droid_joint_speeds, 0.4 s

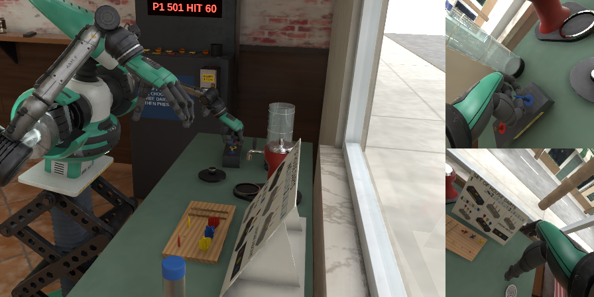R joints 111 79 -49 117 93 -105 36, 402 -327 406, 0 1 -100, 100 0 0, 96, tips 15 -12 123, 21 106 124, 4 106 125, -13 107 122, -28 104 102. L joints 113 96 -112 120 66 -50 22, 468 397 77, 0 11 -99, -99 15 2, 0, tips 17 -37 105, 21 -54 107, 7 -44 63, -10 -42 56, -22 -41 51. Torso joints 198. Base. Camera 662 -1153 669, -14 92 -36, 99 16 2

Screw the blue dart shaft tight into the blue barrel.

[0.00, 0.00, 0.00, 0.00, 0.00, 0.00, 0.00, 0.00, 0.000, 0.000, 0.000, 0.000, 0.000, 0.000, 0.000, 0.000, 0.000, 0.000, 0.000, 0.000, 0.000, 0.000, 0.000, -0.07, -0.18, 0.07, -0.60, 1.74, -0.05, -2.72, 1.00, 0.000, 0.000, 0.000, 0.000, 0.000, 0.000, 0.000, 0.000, 0.000, 0.001, -0.004, -0.001, 0.000, 0.000, 0.000, 0.000, 0.000, 0.000, 0.000]
